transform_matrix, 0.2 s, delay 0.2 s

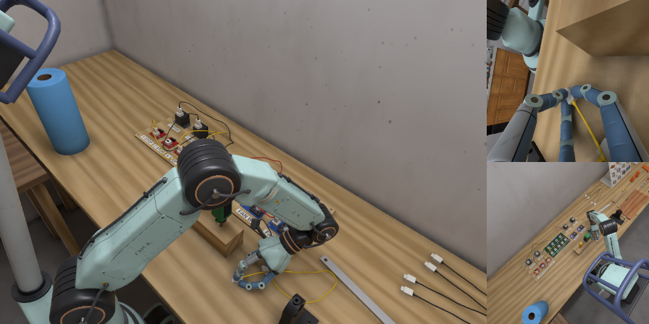R 263 -169 876, -71 36 -60, 54 -27 -80, 10, tips 0 -9 147, 15 5 146, -14 5 146. Base. Camera -55 -434 1679, 55 48 -69, 68 -73 4
matrix: 0.454 0.540 -0.709 0.263 0.891 -0.273 0.363 -0.169 0.002 -0.796 -0.605 0.876; gripper: 0.010; thumb: 0.000 -0.009 0.147; index: 0.015 0.005 0.146; middle: -0.014 0.005 0.146
base: 0.000 0.000 0.000

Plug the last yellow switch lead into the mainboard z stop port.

matrix: 0.454 0.540 -0.709 0.262 0.891 -0.273 0.363 -0.169 0.002 -0.797 -0.605 0.870; gripper: 0.000; thumb: 0.000 0.004 0.140; index: -0.001 0.000 0.138; middle: 0.002 -0.001 0.137
